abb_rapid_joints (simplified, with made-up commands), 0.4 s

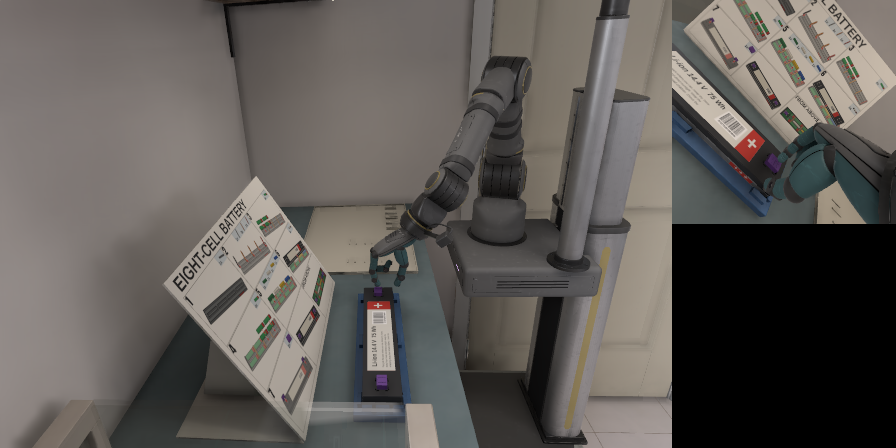R joints -71 14 -14 115 -48 40 93, 357 320 927, 2 1 -100, 100 0 2, 15, tips 13 20 104, 13 59 106, 5 37 62. Torso joints 511. Base. Camera 373 1068 1389, 10 -91 -41, -100 -8 -6
MoveAbsJ [-71.0,13.6,-13.7,115.1,-47.8,39.8,93.3], v10, fine, tool0;
g_MoveTo 14.8;
Set_thumb [12.7,20.4,104.4];
Set_index [12.7,58.9,105.8];
Set_middle [4.8,36.8,62.0];
Set_torso [511.4];
Set_base [0.0,0.0,0.0];

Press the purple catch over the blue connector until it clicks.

MoveAbsJ [-70.5,10.7,-13.0,114.1,-45.6,42.8,89.6], v30, fine, tool0;
g_MoveTo 26.7;
Set_thumb [12.7,9.8,104.4];
Set_index [12.8,68.9,105.6];
Set_middle [4.7,36.7,62.1];
